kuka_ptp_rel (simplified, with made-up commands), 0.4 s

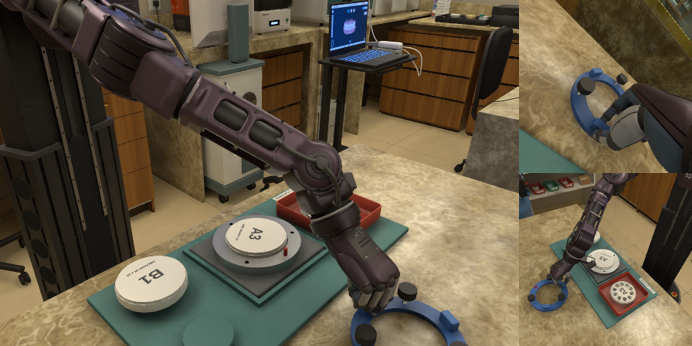R joints 70 21 -106 35 60 -36 63, 673 -245 22, 1 -1 -100, 93 -38 1, 3, tips 12 27 104, 14 47 105, 5 38 53, -9 35 47, -18 35 43. Torso joints 782. Base. Camera 699 -678 427, -34 82 -45, 92 39 0

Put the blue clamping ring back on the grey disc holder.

PTP_REL {A1 0.66, A2 4.20, A3 -5.79, A4 13.89, A5 -28.71, A6 -2.98, A7 31.48}
GRIP(0.4)
SET_torso({t1 -1.4})
